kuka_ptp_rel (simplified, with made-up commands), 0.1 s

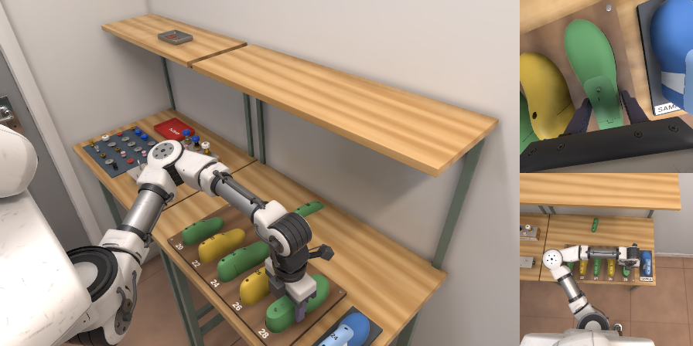R joints -40 103 82 128 -105 -88 -84, 570 -161 38, 0 1 -100, -8 -100 -1, 54. Torso joints 519. Base. Camera 228 -512 765, 51 63 -59, 75 -66 -6

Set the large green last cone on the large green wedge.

PTP_REL {A1 -0.06, A2 0.36, A3 -0.95, A4 -0.28, A5 -0.86, A6 -0.56, A7 0.14}
GRIP(59.2)
